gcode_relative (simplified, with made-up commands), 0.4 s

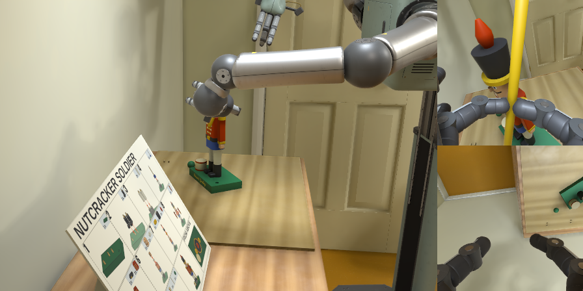R 441 -178 386, 23 -5 -97, 20 98 0, 44, tips 0 -32 145, 23 103 129, 0 30 146, -23 102 130. L 599 157 258, -13 -95 -28, -92 22 -34, 2, tips 0 12 128, 23 -78 145, 0 -8 130, -23 -77 145. Base. Camera 668 1479 590, -5 -95 -32, -100 5 2

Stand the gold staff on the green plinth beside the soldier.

T1 G91 G1 X0.0 Y0.0 Z0.0 A0.0 B0.0 C0.0 S44.1
T2 G91 G1 X0.1 Y-0.2 Z-85.2 A-8.6 B13.6 C1.3 S0.0
T2 M100 (middle) 0.0 0.3 -1.0
